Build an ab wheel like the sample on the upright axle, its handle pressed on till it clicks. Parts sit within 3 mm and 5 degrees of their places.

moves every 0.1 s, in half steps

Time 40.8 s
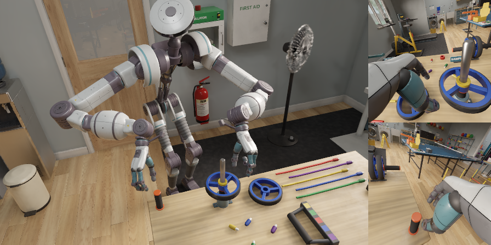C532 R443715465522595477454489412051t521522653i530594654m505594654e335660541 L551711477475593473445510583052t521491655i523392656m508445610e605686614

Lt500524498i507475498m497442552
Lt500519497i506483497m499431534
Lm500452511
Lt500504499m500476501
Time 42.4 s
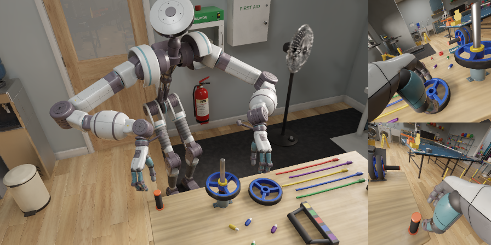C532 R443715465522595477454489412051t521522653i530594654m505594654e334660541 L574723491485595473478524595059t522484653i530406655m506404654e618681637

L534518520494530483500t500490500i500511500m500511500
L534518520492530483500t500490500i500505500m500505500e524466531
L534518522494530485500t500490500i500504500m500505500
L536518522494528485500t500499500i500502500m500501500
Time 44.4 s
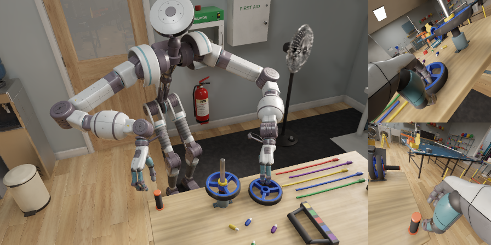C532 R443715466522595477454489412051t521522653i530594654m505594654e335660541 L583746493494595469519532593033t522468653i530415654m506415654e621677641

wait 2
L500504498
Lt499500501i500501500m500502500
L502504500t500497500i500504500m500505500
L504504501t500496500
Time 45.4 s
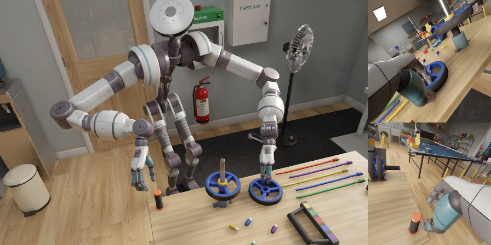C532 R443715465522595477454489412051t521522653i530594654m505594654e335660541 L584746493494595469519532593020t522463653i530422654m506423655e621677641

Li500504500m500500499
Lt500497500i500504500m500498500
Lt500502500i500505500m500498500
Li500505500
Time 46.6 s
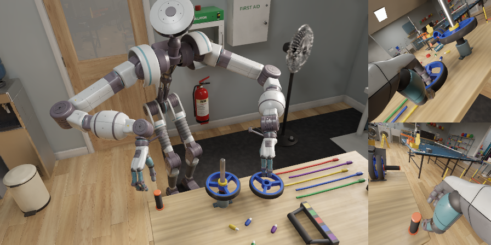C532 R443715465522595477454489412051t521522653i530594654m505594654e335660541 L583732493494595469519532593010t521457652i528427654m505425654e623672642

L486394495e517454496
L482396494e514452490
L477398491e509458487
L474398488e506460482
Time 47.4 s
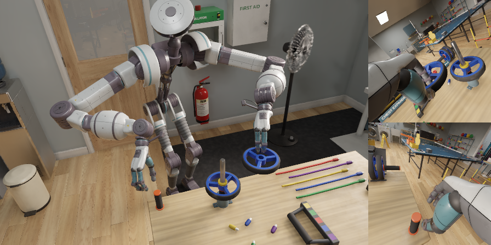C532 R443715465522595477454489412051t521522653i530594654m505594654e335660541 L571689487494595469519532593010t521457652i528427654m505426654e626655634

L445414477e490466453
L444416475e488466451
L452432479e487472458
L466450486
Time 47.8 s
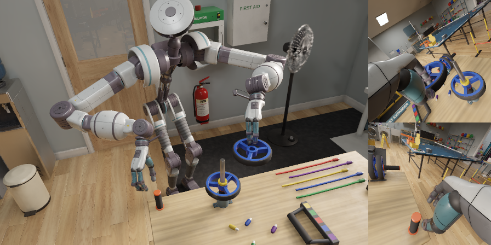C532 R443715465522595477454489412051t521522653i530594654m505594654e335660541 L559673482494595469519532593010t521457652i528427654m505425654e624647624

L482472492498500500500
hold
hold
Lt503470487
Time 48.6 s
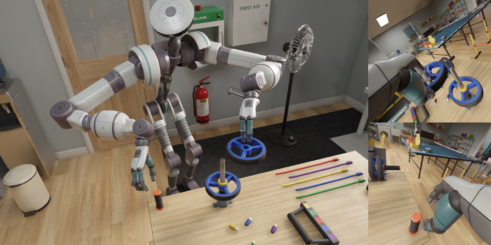C532 R443715465522595477454489412051t521522653i530594654m505594654e335660541 L552671481494595469519532593010t521457652i528427654m505425654e622647619

L434500498e483500465
L425500498e477500458
L425500498500500498500e475504459
L432504498e476506463
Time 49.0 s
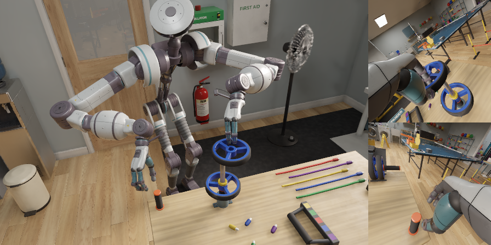C532 R443715465522595477454489412051t521522653i530594654m505594654e335660541 L536671481495595469519531593010t521457652i528427654m505425654e617647611

L444512499e480508470
L465518500
L484518500498500499500
L496512501
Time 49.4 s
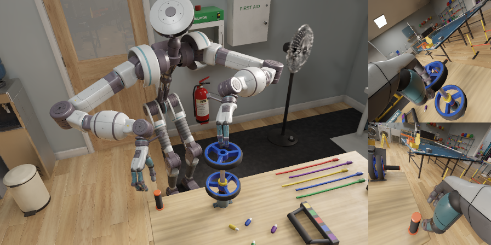C532 R443715465522595477454489412051t521522653i530594654m505594654e335660541 L530675480496595469519532593010t521457652i528427654m505425654e614649606

hold
hold
hold
L500502500
L500506500
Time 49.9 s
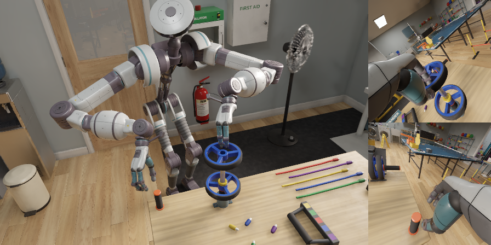C532 R443715465522595477454489412051t521522653i530594654m505594654e335660541 L530675480496595468519532593010t521457652i528427654m505425654e614650606

L500510500
L500510500t502470488i501523490m501511495
L500510500
L500508500
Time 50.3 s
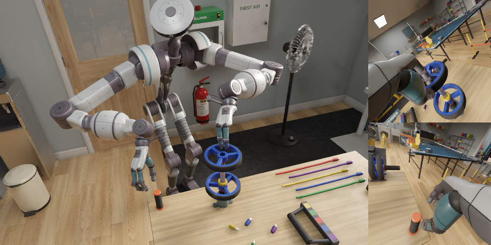C532 R443715465522595477454489412051t521522653i530594654m505594654e335660541 L530677480496595469519532593010t521457652i529427654m505425654e614652607

L500508500
hold
L500502500
hold
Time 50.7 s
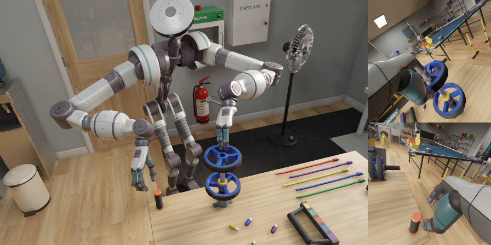C532 R443715465522595477454489412051t521522653i530594654m505594654e335660541 L530679480496595468519532593010t521457652i529427654m505425654e614652607

hold
L500518500
L500538500
L500556502
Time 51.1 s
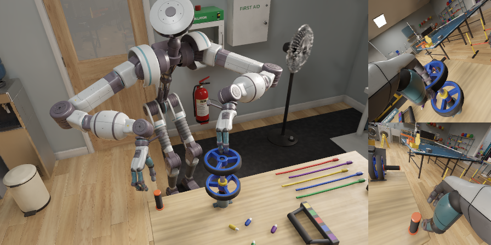C532 R443715465522595477454489412051t521522653i530594654m505594654e335660541 L530684480496595469519532593010t521457652i529428654m505425654e614655607

L500564500e496532509
L498574500
L500572500
L500568502
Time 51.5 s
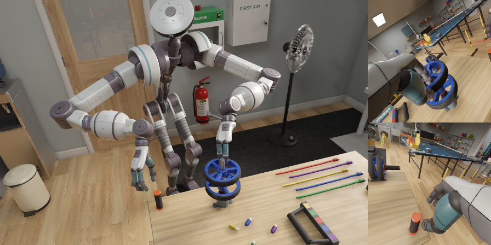C532 R443715465522595477454489412051t521522653i530594654m505594654e335660541 L530698480496595469519532593010t521457652i529428654m505426654e612664609

L500554500
L500538500
L500526500e499508502
L500512500e502498501
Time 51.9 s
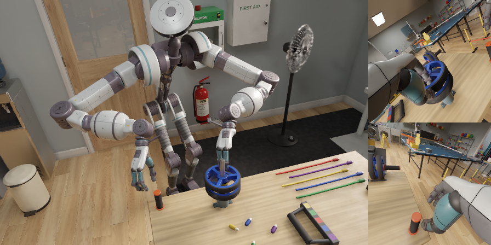C532 R443715465522595477454489412051t521522653i530594654m505594654e335660541 L530708480496595469519532593010t521457652i529428654m505426654e611669611

hold
hold
hold
R511516493 L500500500500500500500t501484495i500511496m500506498
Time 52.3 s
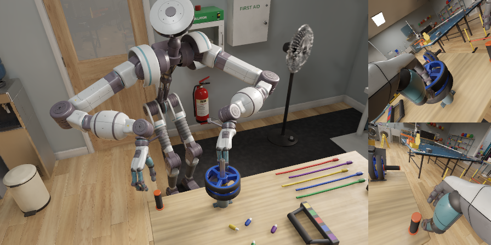C532 R443715465522595477454489412051t521522653i530594654m505594654e335660541 L530708480496595469519532593010t521457652i529427654m505426654e611669611

R523534486 Lt501500500i500501500m500501500
R531552482 L500500500t500501500i500499500m500499500
R531560482
R522562488e528558503 Lt500500499i500500499m500499499
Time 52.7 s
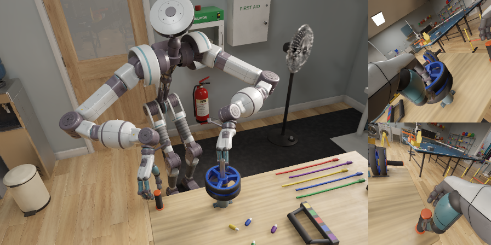C532 R449725462522595478455490411051t521522653i530594654m505594654e341676541 L530709480496595469519531593015t521460653i529425655m505424654e611669611

R513556493e516538506 Li500499500m500499500
R505544497e510524506 Lt500504500i500495500m500495500
R502530500 Lt500509500i500490500m500490500
R500516500 Lt500510501i501490500
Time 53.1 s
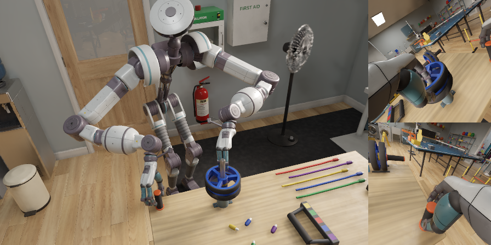C532 R451735461522595477455489412051t521522653i530594654m505594654e344682542 L530708480496595468519532593028t521466652i529418654m505417654e611669611

Lt500506500i501494500m500496500
hold
Lt501500500
Rt500503500i500499500m500498500 L500496502
Rt500507500i500496500m500495500 L504474507
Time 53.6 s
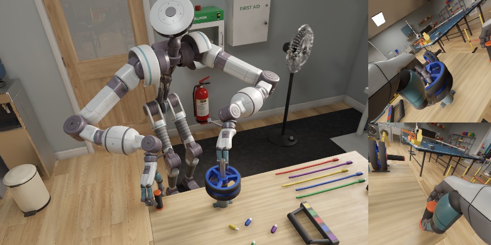C532 R451735461522595477455489412050t521523653i530594654m505594654e344683542 L530708481496595468519532593034t521470653i530415654m505415654e611669611

R500502500 L510450516
Rt500505500i500496500m500495500 L528440538
Rt500504500i500496500m500495500 L545446559500498500500
Rt500504500i500496500m500495500 L559454570500494502500e544468569
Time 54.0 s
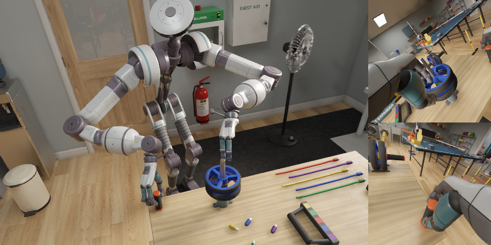C532 R451736461522595477455489411038t521530653i530589654m506587654e344683542 L536697488497595468519532593034t521469653i530415654m505415654e617663618

Rt500504500i500496500m500495500 L561462573502490501500e543470576
Rt500504500i500496500m500495500 L561468573502488500500e541476581
Rt500504500i500496500m500495500 L559476572502490500500e535480582
Rt500504500i500496500m500495500 L552480561502492500500e528480573
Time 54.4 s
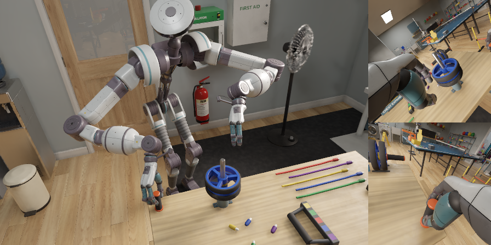C532 R451736461522595477455489411028t521534653i530583654m505581655e344683542 L549689504499595468511532594034t521469653i530415654m505415654e626658635

Rt500499500i500496500m501500500 L540484546502494500500e520484555
Ri500496500m500500499 L522492523e512490530
Ri500496500 L506500507
Rt501510498i500498499m500496499
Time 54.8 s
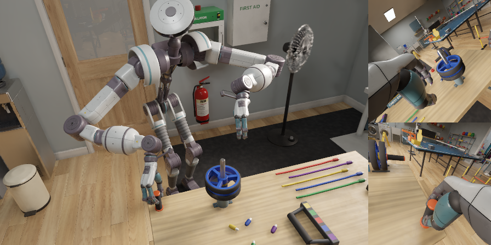C532 R451736461522595477455489412028t521532654i530579655m506581654e344683542 L555687511500595468509532594034t521469653i530415654m505415654e629656643

Rt502523494i500491497m500492498
Rt503528491i499487495m501491497
R500494500t502525492i499486495
R502472500m501491497
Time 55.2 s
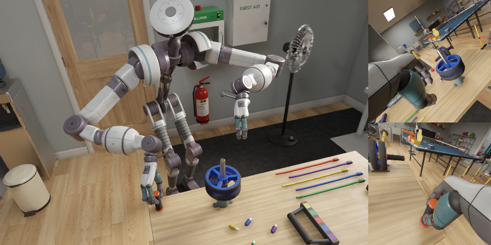C532 R451735461522595477455489412023t522537653i530580654m506580654e344683542 L554687511500595469509531595034t521469653i530415654m505415654e629656643

R504446499i500485496m500490497
R516426500i500486496
R532414502500498500500e524496471
R546416503500494502500e535502465
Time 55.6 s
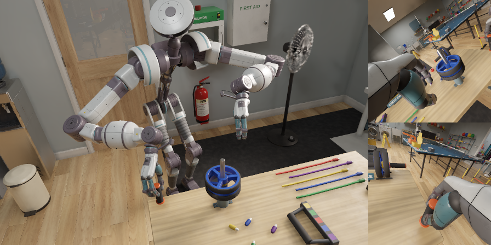C532 R455720461522595477455489411023t522536653i530579654m505580655e346681538 L554687511500595469509531595034t521469653i530415654m505415654e629656643

R556420503500492502500e544512462
R562424501500490500500t502527491i499484494m501489495e552518460
R564426501500488500500t503530490i499481494m501488495
R566428502500488500500t503533488i499480493m501487495
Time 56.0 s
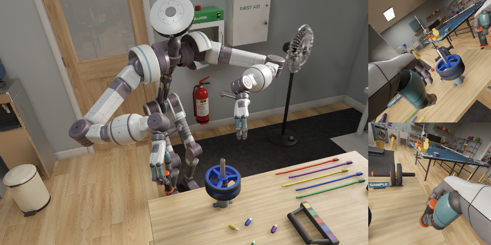C532 R468703462523595479462489408022t522536653i530579654m505579654e358684530 L554688511500595469509531595034t521469653i530415654m505415654e629656643

R566430502500488500500
R568432502500486500500
R570432501500486498500e569500456
R570432501501486498500t503531489i499482494m501488495e571494456
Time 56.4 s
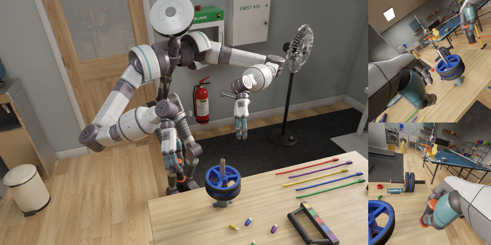C532 R483688462525595481471489405022t521536653i530579654m505579654e373686520 L554687511500595469509531595034t521469653i530415654m505415654e629656643

R568432502500488500500t502525492i499486495m501490496e576492457
R569432504500488500500t502523493i500487496e578490458
R569432504500488498500e579486460
R569434504500488498500
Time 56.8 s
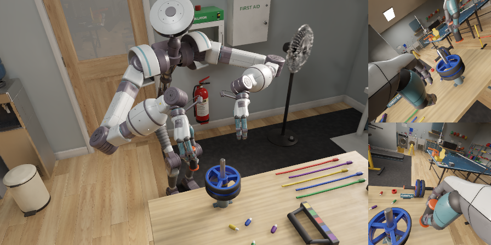C532 R499673463527595484480489403023t521536653i530579654m505579654e390684511 L554687511500595469509531595034t521469653i530415654m505415654e629656643

R566436502500488500500 L500498500
R556444501500492500500
R541458500500494498500
R523478501
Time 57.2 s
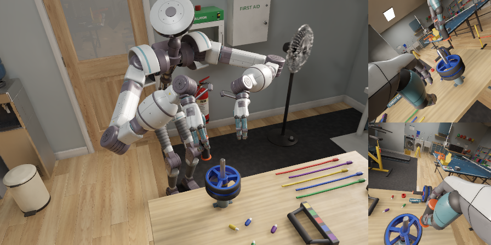C532 R510662464528595486487489401023t522536653i531579654m505579654e405680505 L555687511500595469509531595034t521469653i530415654m505415654e629655643

hold
hold
hold
R525500500500500502500
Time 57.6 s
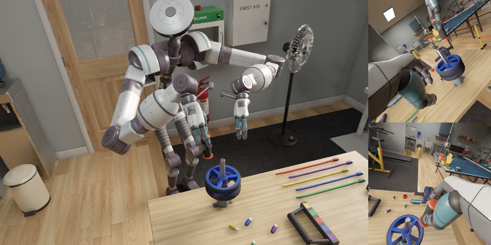C532 R512660464529595486488489401023t521536653i531579654m505579654e406679504 L554687511500595469509531595034t521469653i530415654m505415654e629656643

R551500498501500504500
R569504497501500506500e566488486
R571510497500500506500e565488488
R549518500499500504500
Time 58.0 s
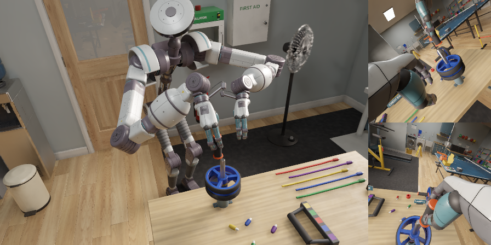C532 R525661463525596487488489401023t521536653i531579654m505579654e419678502 L555687511500595469509531595034t521469653i530415654m505415654e629656643

R525522500500500502500t503527491i499485495m501489495
R506514500t502526491
R500504500t502524493i499487496m501490496
hold
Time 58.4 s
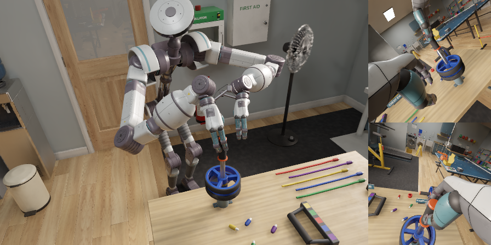C532 R528664463524596487488489401023t522536653i530579654m506579654e422679502 L554687511500595469509531595034t521469653i530415654m505415654e629656643

hold
hold
hold
R498502500
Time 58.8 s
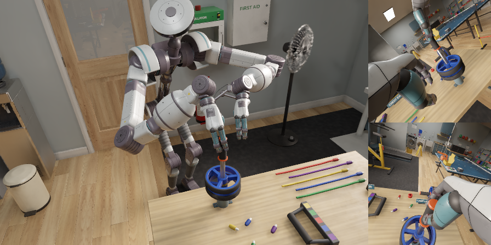C532 R529664463524596487488489401023t522536653i530579654m506579654e422679502 L555687511500595469509531595034t521469653i530415654m505415654e629656643

R500506500
R500510500
R500512500
R500512500
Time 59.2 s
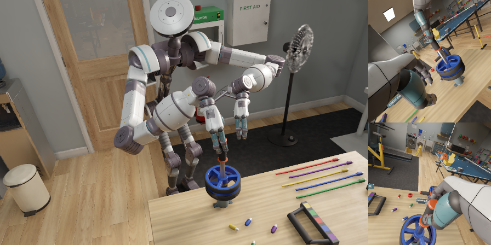C532 R528666463524596487488489401023t522536653i530579654m506579654e421680503 L555687511500595469509531595034t521469653i530415654m505415654e629656643

R500510500
R500510500
hold
hold
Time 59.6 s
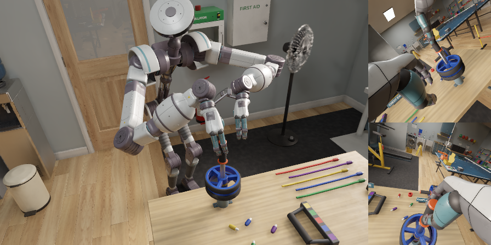C532 R528668463524596487488489401023t522536653i530579654m506579654e421681503 L554687511500595469509531595034t521469653i530415654m505415654e629656643

hold
hold
R500518500
R500538500
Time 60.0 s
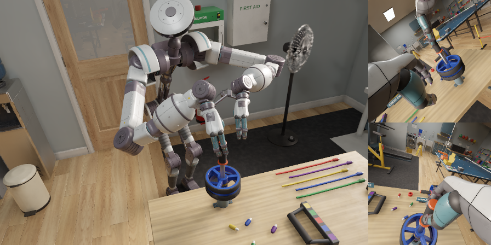C532 R528671463524596487488489401023t522536653i530579654m506579654e420682504 L555687511500595469509531595034t521469653i530415654m505415654e629656643

R500556500e481522513
R500564500e479524515
R500564500e480526517
R500560500e483526516
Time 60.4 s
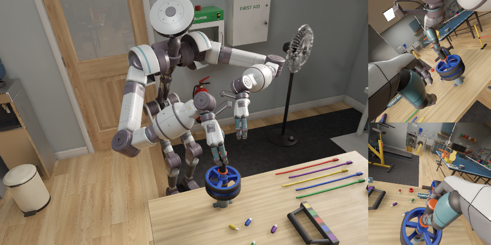C532 R528684463524596487488489401023t522536653i530579654m506579654e416687507 L554687511500595469509531595034t521469653i530415654m505415654e629655643

R500546500e486518512
R500534500
R498520500
R500512500
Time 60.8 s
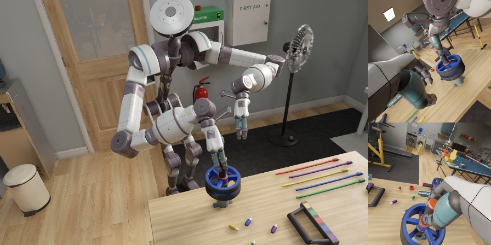C532 R528690463524596487488489401023t522536653i530579654m506579654e414690509 L554687511500595469509531595034t521469653i530415654m505415654e629655643

R500512500t503525492i499486496m500489496
R500516500t503529490i499484494m501488495
R500518500t503532488i499481493m501487494
R502522500t503533488i499480493m501486494
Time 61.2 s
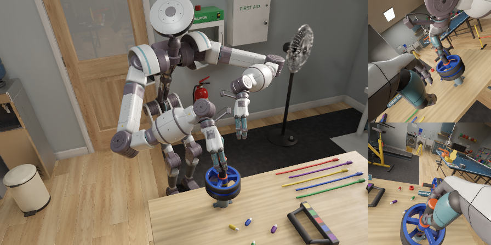C532 R528691463525596486488489401022t522537653i530579654m506579654e413691509 L554687511500595469509531595034t521469653i530415654m505415654e629655643

hold
Rt503533487m500488496
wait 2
R500510500
R500502500
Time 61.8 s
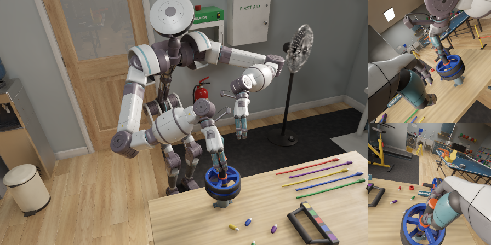C532 R528691463524596486488489401022t522537653i530580654m505580654e413691509 L554687511500595469509531595034t521469653i530415654m505415654e629656643

R501498498
R502496500
Rt502530489i499481493m501489496
R500496500t502523493i499485496m501491497
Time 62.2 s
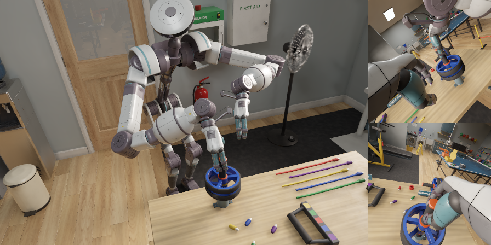C532 R528690463524596487488489401022t522537653i530579654m505580654e414691509 L555687511500595469509531595034t521469653i530415654m505415654e629655643

Rt502526491i499483494m501490496
R500496500t503530490i499481494m502488496
Rt502524492i499485495m501491497
R500498500t501508498i500495499m500497499
